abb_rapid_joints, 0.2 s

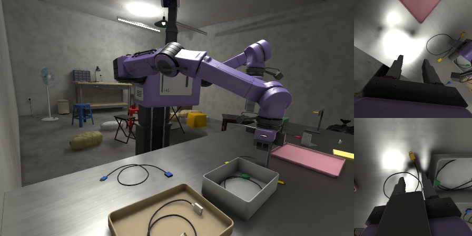R joints 102 -10 42 42 -19 -80 42, 622 8 33, 3 2 -100, 32 -95 -1, 45. L joints 128 37 61 106 90 94 69, 467 133 182, 0 0 -100, 63 -77 0, 51. Torso joints 734. Base. Camera 871 -493 277, -80 55 -22, 55 83 6
T_ROB_R: MoveAbsJ [102.3,-10.3,41.7,42.1,-19.1,-80.0,42.1], vmax, fine, tool0;
T_ROB_R: g_MoveTo 44.9;
T_ROB_L: MoveAbsJ [128.4,37.4,60.7,106.5,89.7,94.2,69.4], vmax, fine, tool0;
T_ROB_L: g_MoveTo 50.8;
Set_torso [734.4];
Set_base [0.0,0.0,0.0];

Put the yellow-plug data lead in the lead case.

T_ROB_R: MoveAbsJ [99.9,-11.0,40.7,40.8,-20.1,-78.0,41.1], vmax, fine, tool0;
Set_base [0.1,0.0,0.0];
